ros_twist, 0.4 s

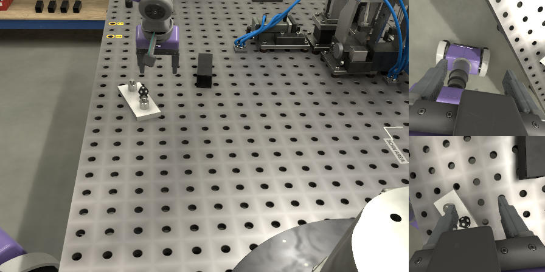R 436 -442 85, 30 28 -91, 68 -74 0, 68. L 421 -81 244, 0 0 -100, 0 -100 0, 94. Camera -263 -1125 616, 63 48 -61, 63 -77 5

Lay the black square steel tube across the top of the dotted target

right_twist: {linear: {x: 0.225, y: -0.025, z: -0.017}, angular: {x: -0.12, y: 0.14, z: -0.09}}
right_gripper: {position: 0.068}
left_twist: {linear: {x: 0.000, y: 0.000, z: 0.000}, angular: {x: 0.00, y: 0.00, z: 0.00}}
left_gripper: {position: 0.094}
